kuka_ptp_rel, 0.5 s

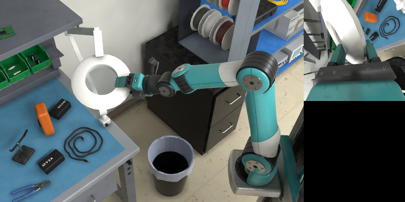R joints 25 9 121 -5 -16 60, 715 -297 1383, 87 -30 -40, -49 -31 -82, 54. Torso joints 887. Camera 541 560 2274, 6 -66 -75, -100 -8 -1

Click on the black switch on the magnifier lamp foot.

PTP_REL {A1 -0.03, A2 -0.10, A3 0.11, A4 0.04, A5 -0.07, A6 -0.01}
GRIP(93.7)
